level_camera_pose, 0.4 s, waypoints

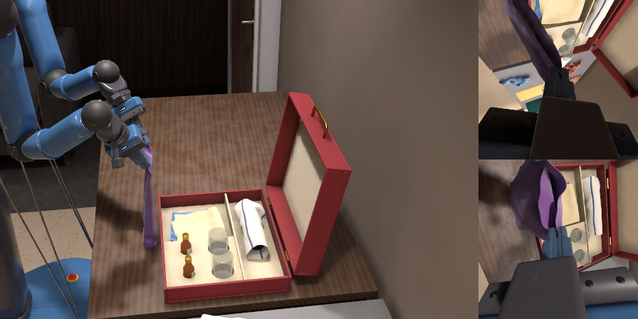R -245 881 1388, 41 83 37, 86 -49 13, 2. L -261 882 1499, 49 75 -44, 86 -49 14, 2. Base. Camera 1172, 1 53 85, 100 -1 0
R439720597541583537586451513002 L435721625549575456586451514002 B500500500

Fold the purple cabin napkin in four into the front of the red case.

R440721597541583537587452513000 L436721625549575456586452514006 B555498499
